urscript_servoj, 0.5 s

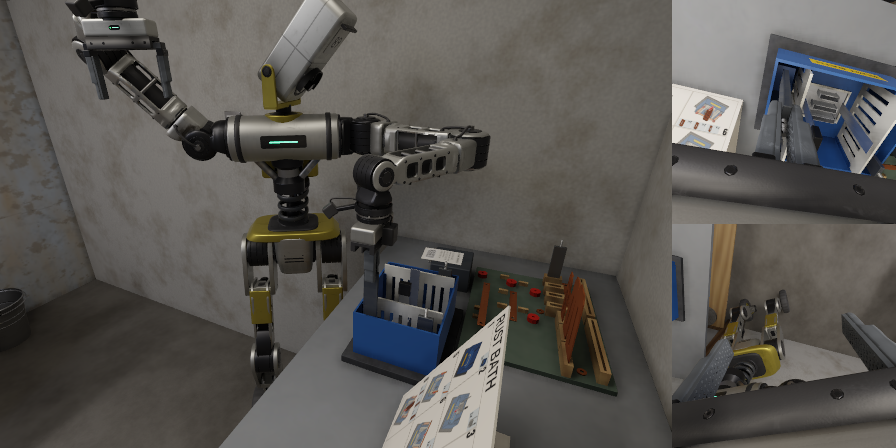R joints -9 138 49 92 -37 112 -141, 313 -255 564, 0 0 -100, 0 -100 0, 110. L joints 90 46 -90 105 -90 90 120, 437 187 216, 0 -1 -100, -88 48 0, 7. Torso joints 472. Base. Camera 1070 90 601, -92 4 -39, 5 100 -2
servoj([-0.1648, 2.4103, 0.8558, 1.6012, -0.6408, 1.9462, -2.4638]) # right
rq_move(0) # right
servoj([1.5720, 0.8076, -1.5747, 1.8289, -1.5666, 1.5632, 2.0963]) # left
rq_move(238) # left
set_torso([0.472])
set_base([0.000, 0.000, 0.0000])

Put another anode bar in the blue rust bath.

servoj([-0.1639, 2.4096, 0.8557, 1.6023, -0.6409, 1.9463, -2.4634]) # right
servoj([1.4833, 0.7997, -1.6159, 1.8139, -1.6519, 1.4786, 2.0946]) # left
rq_move(254) # left
set_base([0.000, 0.000, 0.0001])
